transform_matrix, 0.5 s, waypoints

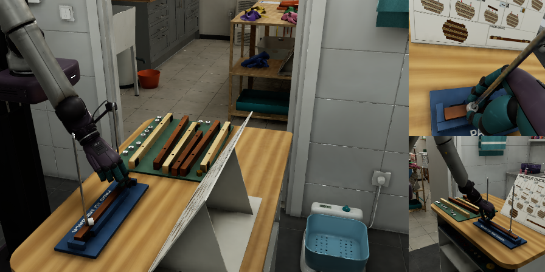R 495 -254 57, 14 22 -97, 83 -56 -1, 10, tips 14 34 124, 24 59 126, 6 58 125, -11 43 56, -22 42 51. Base. Camera 1011 -1160 689, -26 86 -44, 96 28 0
matrix: 0.544 0.827 0.140 0.495 0.798 -0.562 0.217 -0.254 0.258 -0.007 -0.966 0.057; gripper: 0.010; thumb: 0.014 0.034 0.124; index: 0.024 0.059 0.126; middle: 0.006 0.058 0.125; ring: -0.011 0.043 0.056; little: -0.022 0.042 0.051
base: 0.000 0.000 0.000

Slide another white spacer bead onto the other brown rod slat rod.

matrix: 0.544 0.827 0.144 0.495 0.799 -0.562 0.214 -0.254 0.258 -0.002 -0.966 0.057; gripper: 0.029; thumb: 0.015 0.025 0.124; index: 0.024 0.068 0.125; middle: 0.006 0.071 0.125; ring: -0.010 0.041 0.061; little: -0.021 0.040 0.057
